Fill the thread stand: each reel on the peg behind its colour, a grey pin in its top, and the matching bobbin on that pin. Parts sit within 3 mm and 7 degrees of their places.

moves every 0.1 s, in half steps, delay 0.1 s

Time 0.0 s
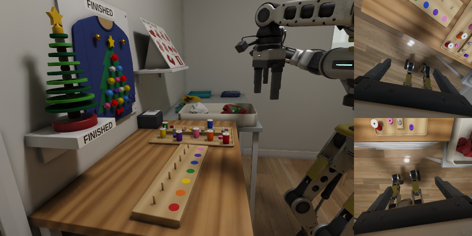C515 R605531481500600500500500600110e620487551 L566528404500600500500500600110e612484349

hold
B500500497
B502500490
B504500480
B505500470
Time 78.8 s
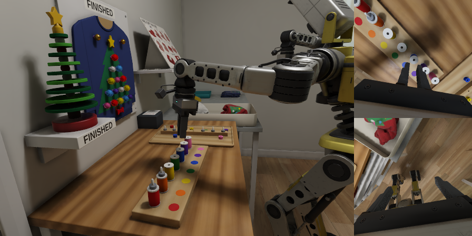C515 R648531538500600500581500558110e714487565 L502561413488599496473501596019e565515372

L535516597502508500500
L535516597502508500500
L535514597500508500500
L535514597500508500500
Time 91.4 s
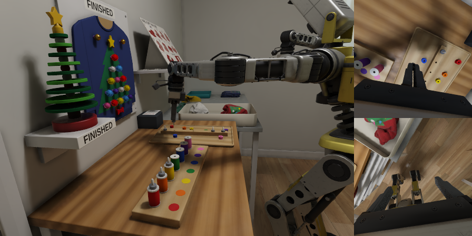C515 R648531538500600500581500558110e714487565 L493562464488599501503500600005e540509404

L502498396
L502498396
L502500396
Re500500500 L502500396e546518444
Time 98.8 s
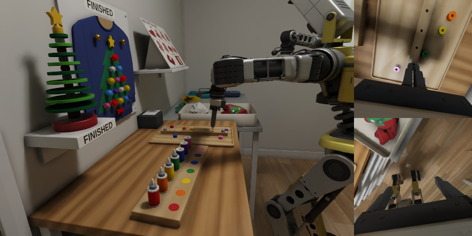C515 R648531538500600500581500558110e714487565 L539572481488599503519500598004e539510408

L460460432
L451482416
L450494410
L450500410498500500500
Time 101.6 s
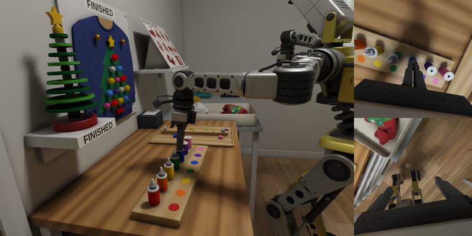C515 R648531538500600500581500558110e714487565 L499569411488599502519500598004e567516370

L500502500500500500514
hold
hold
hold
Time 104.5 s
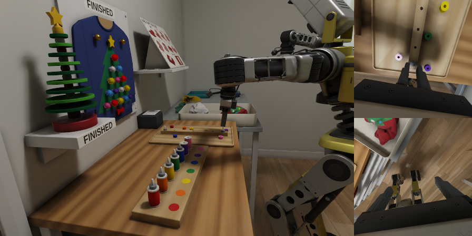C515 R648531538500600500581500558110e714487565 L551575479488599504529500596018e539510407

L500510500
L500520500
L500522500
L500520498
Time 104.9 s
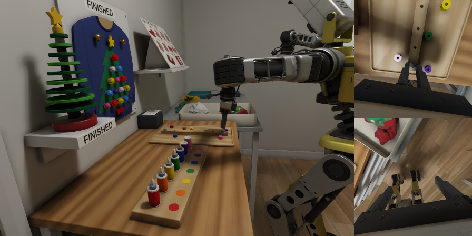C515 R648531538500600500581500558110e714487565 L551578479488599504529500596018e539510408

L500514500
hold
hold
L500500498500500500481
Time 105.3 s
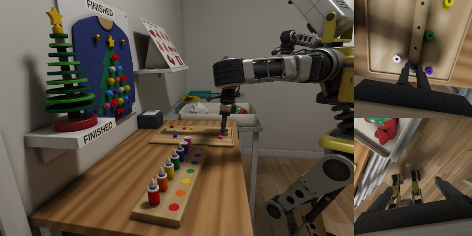C515 R648531538500600500581500558110e714487565 L551580479488599504529500596018e539511408

hold
L502500500
hold
hold
hold
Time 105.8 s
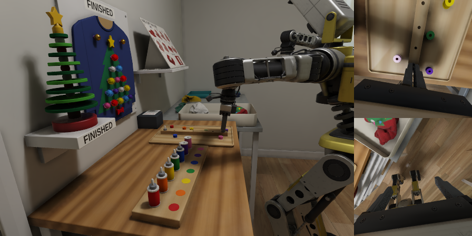C515 R648531538500600500581500558110e714487565 L551580478488599504529500596005e539511408

L500480500
L500458500
L498432498
L490414492
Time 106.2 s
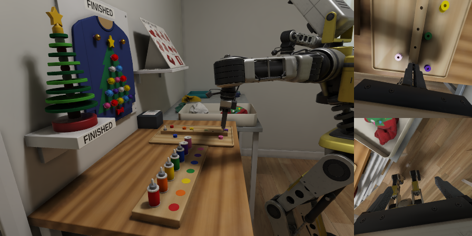C515 R648531538500600500581500558110e714487565 L551574478488599504529500596005e539510407

L472418471
L453436446
L439464430
L432490422498500500500
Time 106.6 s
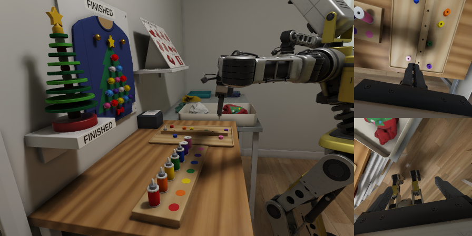C515 R648531538500600500581500558110e714487565 L543558470489599504529499596005e543508398

L427504421
L427508419e546524444
L427508419e542524453
L427508421e537516460
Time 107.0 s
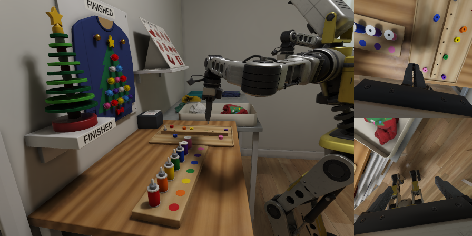C515 R648531538500600500581500558110e714487565 L528558452489599504529500596005e553513383

L427508421e531514471
L429508420
L432510424
L439514430
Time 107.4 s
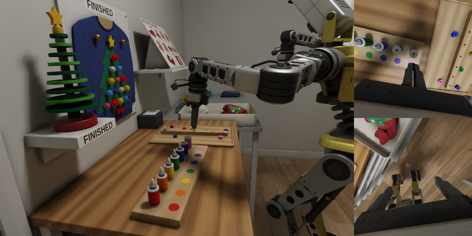C515 R648531537500600500581500558110e714487565 L512560434489599504529500596005e561516375

L456516452
L474518472
L489512488
L497504496
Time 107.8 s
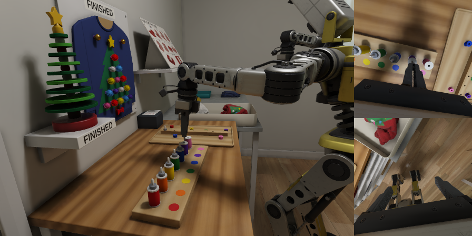C515 R648531538500600500581500558110e714487565 L503564424488599504529500596005e563516374

hold
hold
L500504502
L498508502
L498514502
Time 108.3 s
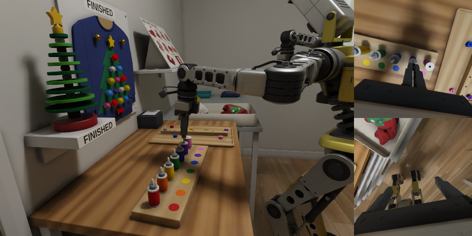C515 R648531538500600500581500558110e714487565 L503564424488599503529500596005e563516374

L500520500
L500520500
L500518500
L500510500
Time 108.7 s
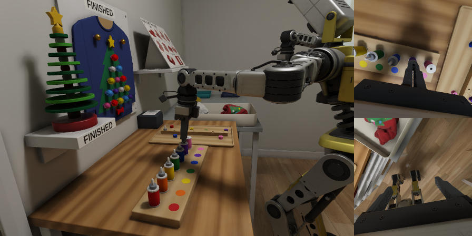C515 R648531538500600500581500558110e714487565 L503568424488599503529500596005e563516374

L500504500
hold
hold
L500500500500500500514
hold
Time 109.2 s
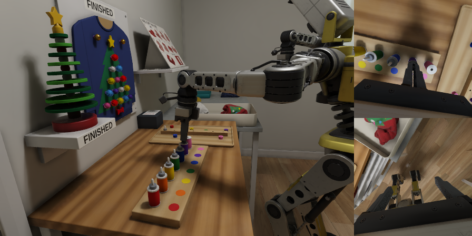C515 R648531538500600500581500558110e714487565 L503569424488599503529500596005e563516374

hold
hold
L500490500
L500474500e500506500
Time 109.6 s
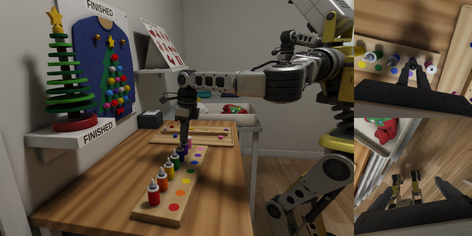C515 R648531538500600500581500558110e714487565 L503569424488599503529500596019e563516374

L498452509e491506508
L494432522
L487440545
L476472576
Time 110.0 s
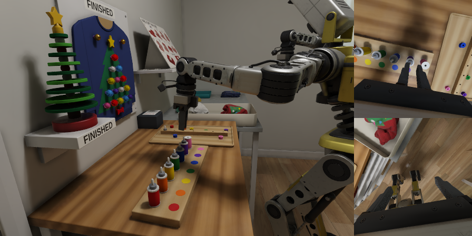C515 R648531537500600500581500558110e714487565 L502557428488599504529500596019e561516375

L470502596
L469522600
L470528598
L470528596
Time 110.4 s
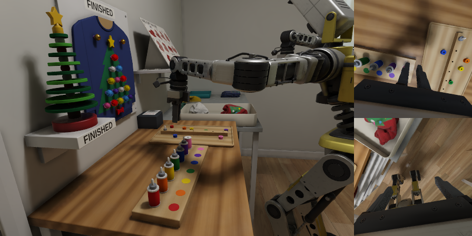C515 R648531538500600500581500558110e714487565 L495558448488599503529500596019e549511389

L468528598
L468530598
L470530598e471488600
L470528596e477496600
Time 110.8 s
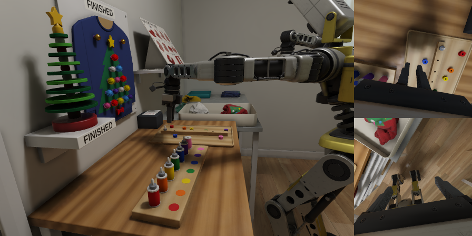C515 R648531538500600500581500558110e714487565 L489565470489599503529500596019e539508408

L470526594e486506603
L472534587e494512603
L477530570e499514590
L487526545
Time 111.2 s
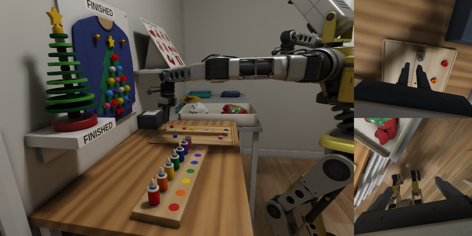C515 R648531538500600500581500558110e714487565 L482572490489599503529500596019e535509431

L492520520
L497510507
hold
hold
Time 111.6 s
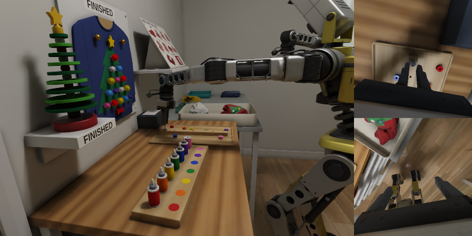C515 R648531538500600500581500558110e714487565 L481575494488599503529500596019e536511440

hold
hold
L498510498
L498520498
L500524500
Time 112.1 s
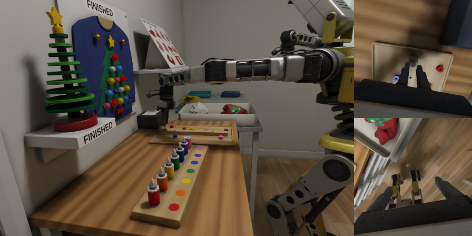C515 R648531538500600500581500558110e714487565 L480576494488599504529500596019e536511440

L500520500
L500512500
hold
hold
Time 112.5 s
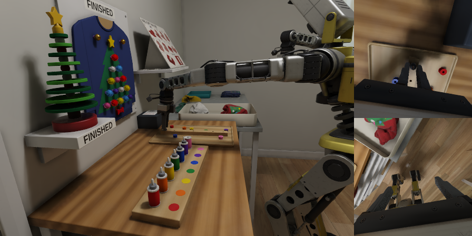C515 R648531538500600500581500558110e714487565 L480580494488599504529500596019e536513441

L500500500500500500481
hold
hold
hold
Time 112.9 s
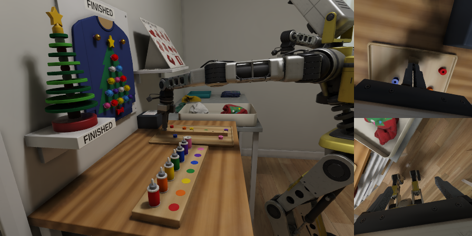C515 R648531538500600500581500558110e714487565 L480580494488599504529500596005e536513441

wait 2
L500484500
L502464500
L502440498
L504426491
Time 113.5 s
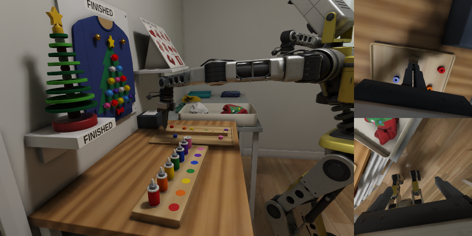C515 R648531538500600500581500558110e714487565 L481576494488599504529500596005e536512440

L514426469
L525438442
L534462422500500498500
L538482415
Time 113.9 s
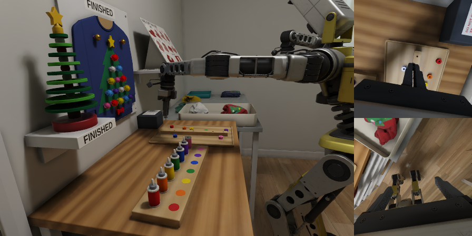C515 R648531538500600500581500558110e714487565 L484561487488599504529500596005e536505429

L542494412
L541498410
L541498410
L539498411
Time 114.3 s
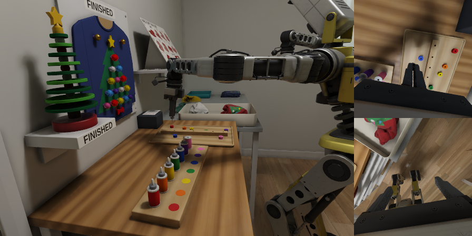C515 R648531538500600500581500558110e714487565 L493558468488599504529500596005e540507406

L541500410
L540502413
L537510419
L531520431e548524444
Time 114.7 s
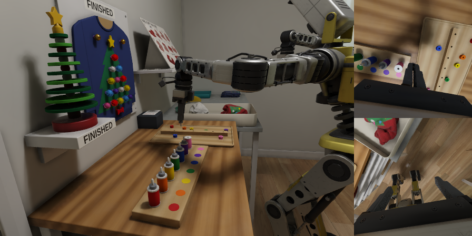C515 R648531538500600500581500558110e714487565 L502558448488599504529500596005e550511387

L520524455e532520465
L510526478e517508482
L503516493e505502495
L502506498
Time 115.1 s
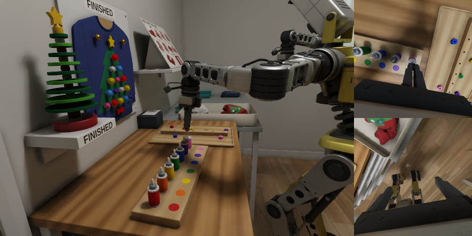C515 R648531537500600500581500558110e714487565 L507563438488599504529500596005e557515379

L500500500
hold
hold
L500504500
L500508500
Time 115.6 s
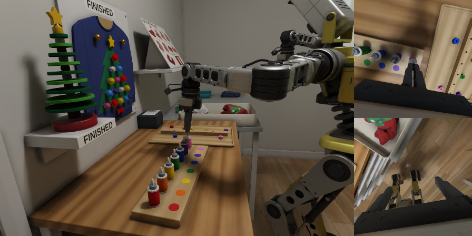C515 R648531538500600500581500558110e714487565 L507564437488599503529500596005e557515378

L500516500
L500520500
L500522500
L500520500
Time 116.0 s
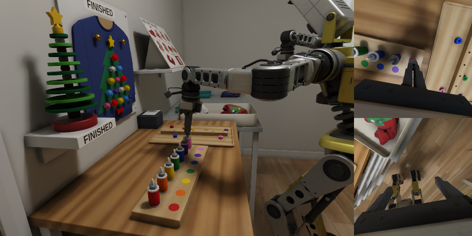C515 R648531538500600500581500558110e714487565 L507567437488599503529500596005e557515378

hold
hold
L500502500500500500514
hold
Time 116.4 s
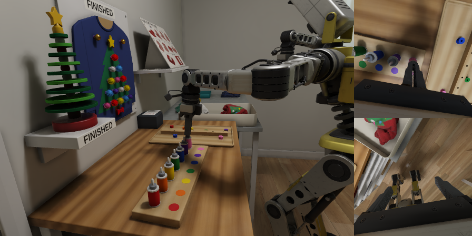C515 R648531538500600500581500558110e714487565 L507569437488599503529500596005e558515378

hold
hold
L500496500
L500480500500500502500
L498460502
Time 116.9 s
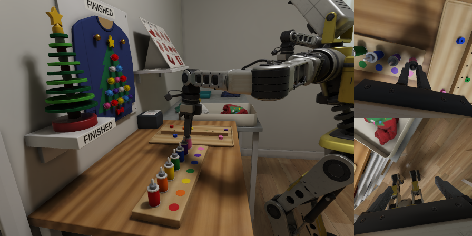C515 R648531538500600500581500558110e714487565 L507569437488599503529500596019e558515378

L498436509501500504500
L494422522504500507513
L488444551504500507500
L480478583502498510500
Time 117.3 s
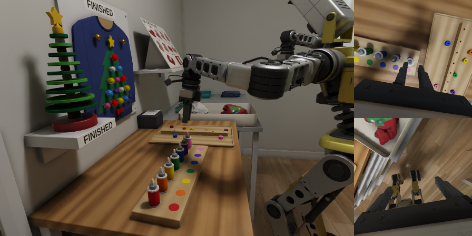C515 R648531537500600500581500558110e714487565 L506554441484599505529500596032e557514379

L475508599502496512500
L475528601502496512500
L477534598503496514500
L477536598505496513500e465486572
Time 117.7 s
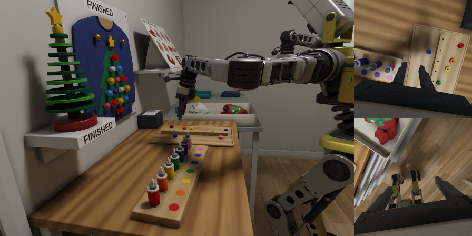C515 R648531537500600500581500558110e714487565 L501557462476597506527501596032e546510392

L475536599505496513500e468486578
L474536597505494513500e472488583
L474536597505494513500
L477536598502496512500
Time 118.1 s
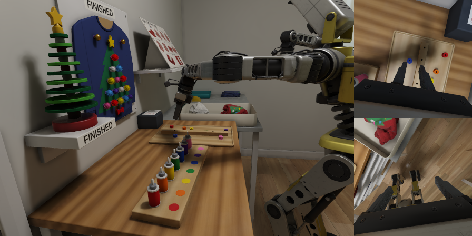C515 R648531538500600500581500558110e714487565 L495565484466594507523501597032e539507410

L477538598502496510500
L474536597504496507500
L475536591503498505500
L479538582
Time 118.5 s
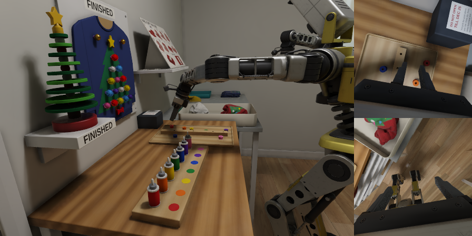C515 R648531538500600500581500558110e714487565 L489573506460591508520500598032e535509432

L485534558501500504500
L490528533
L494516511
hold
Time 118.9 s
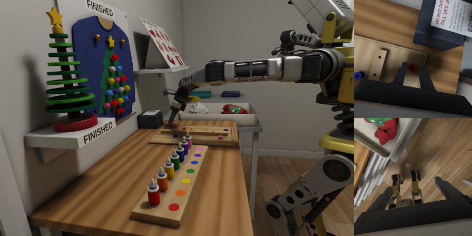C515 R648531538500600500581500558110e714487565 L487580517458591508519501598032e537513448

L500500500
hold
L500502500
L500512498
L502524498
L502528500
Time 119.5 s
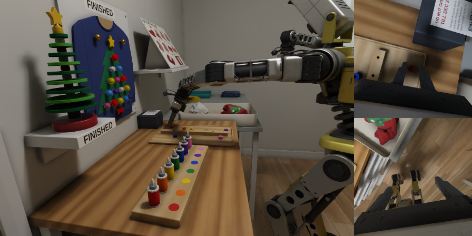C515 R648531538500600500581500558110e714487565 L487581517458591508520500598032e537514448

L500524502
L500516500
hold
hold
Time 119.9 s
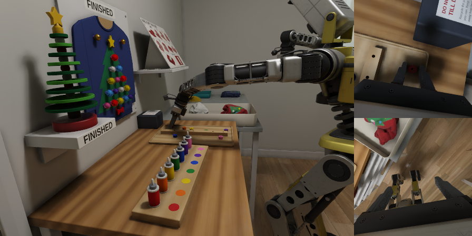C515 R648531538500600500581500558110e714487565 L487586517458591508519501598032e538516449

L500498500500500500481
hold
hold
hold
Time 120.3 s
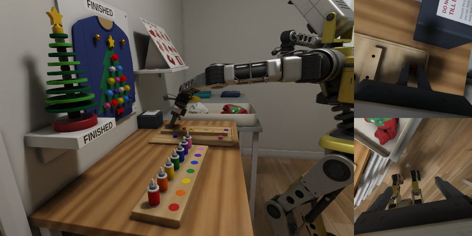C515 R648531538500600500581500558110e714487565 L487586517458591508519501598020e538516449

hold
L500500500500500500490
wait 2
L500482498
L498466492
L497458464
L497460431
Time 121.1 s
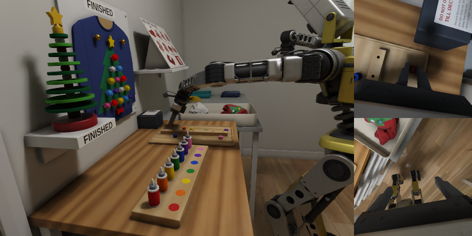C515 R648531538500600500581500558110e714487565 L487581515458590508520500598019e537514447

L496470409500498498500
L497480401500496498500
L496486397500496500500
L496488397500494500500
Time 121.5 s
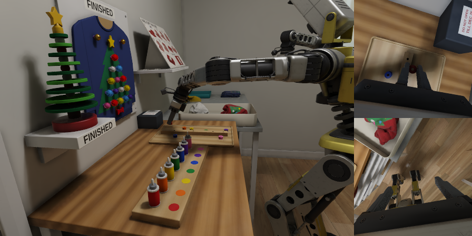C515 R648531538500600500581500558110e714487565 L486575495458591507518500598019e535510428

L496488397500492500500
L496486397500492500500
L494486397500490498500
L494488397500488498500
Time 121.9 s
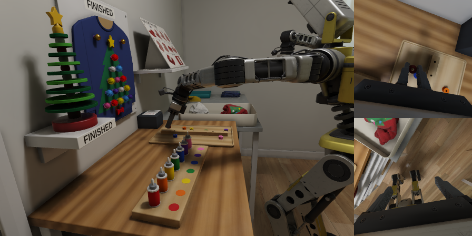C515 R648531538500600500581500558110e714487565 L485572472458590505512500599019e539510407

L496488397500486500500
L496486397498486500500
L496486397498486500500
L494488397500484500500
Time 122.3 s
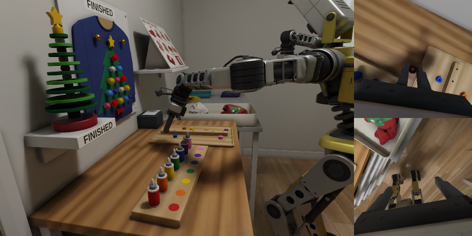C515 R648531538500600500581500558110e714487565 L485569448458591501502500600019e547511391

L496488397500484500500e545514448
L496486397500484500500e544518453
L496486397500484500500e541516459
L494488397500484500500e540508464
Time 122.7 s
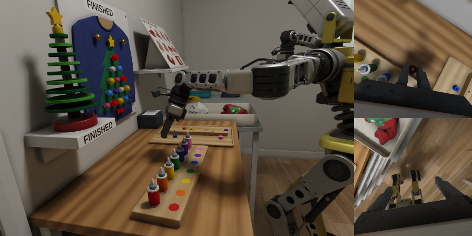C515 R648531538500600500581500558110e714487565 L484566425458591496490500599019e557514378

L496488397498486500500e539510468
L496488397498486500500e535510473
L494486397500486500500e536506475
L496486397500488500500e531508480
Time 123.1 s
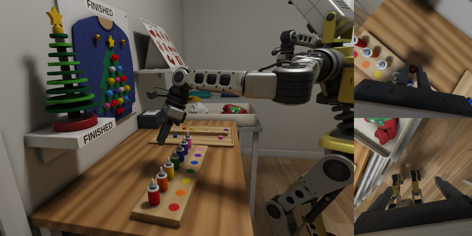C515 R648531538500600500581500558110e714487565 L483563402459591491478500598019e567516371

L496486397500488500500
L496486397500490500500
L496488397498492500500
L494490397498494500500e513504493
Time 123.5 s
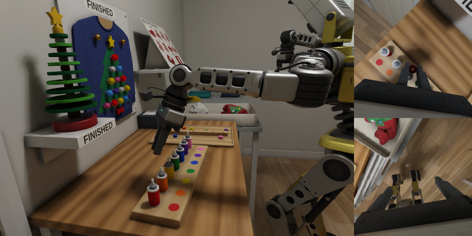C515 R648531538500600500581500558110e714487565 L482560379460591488471500596019e573517367

L495496403500496500500e507508496
L495506413500496500500e506506499
L497518442
L499524472
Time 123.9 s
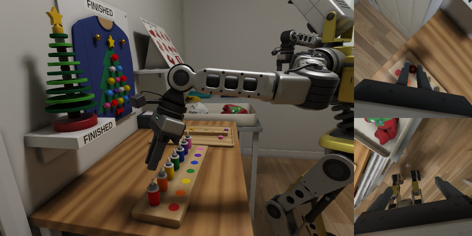C515 R648531537500600500581500558110e714487565 L482560359460591487468500595019e575518366

L500516492
hold
hold
L500500500
L500502500
